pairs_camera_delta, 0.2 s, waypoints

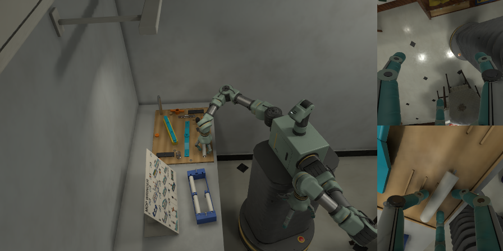R 114 159 2087, 6 71 71, 100 -5 -3, 53, tips 0 -35 147, 30 18 147, -30 18 146. L 480 398 1394, 6 70 71, -31 -66 68, 142, tips 0 82 147, 71 -41 147, -71 -41 147. Base. Camera 1624, -6 -70 -71

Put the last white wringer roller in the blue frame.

R: position x=+0 y=+2 z=+1 rotation rx=-0.1 ry=-0.2 rz=-0.2 grip=-18 thumb thumb_x=+0 thumb_y=+12 thumb_z=+0 index index_x=-10 index_y=-6 index_z=+0 middle middle_x=+10 middle_y=-6 middle_z=+0 | L: position x=+0 y=+0 z=+0 rotation rx=+0.0 ry=+0.0 rz=+0.1
